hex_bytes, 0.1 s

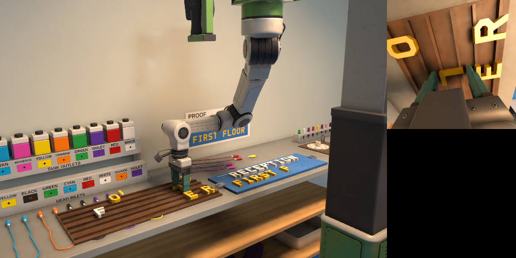R -64 523 1248, 0 100 0, 58 0 -82, 64. Base. Camera 1406, -1 23 97, 100 2 0

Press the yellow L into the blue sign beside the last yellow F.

800800800800800800BF4800800800
